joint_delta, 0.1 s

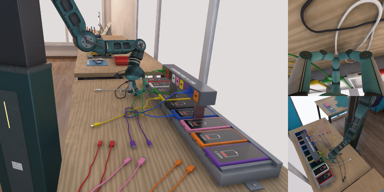R joints 46 19 71 -24 -113 -26, 315 -322 12, 7 -24 -97, 93 -33 16, 5, tips 0 -15 137, 14 8 137, -2 1 132. Torso joints 780. Base. Camera -693 -624 412, 90 25 -36, 28 -96 4

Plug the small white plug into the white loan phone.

R491494526478503441495t500508495i490494493m503498498 B500500500
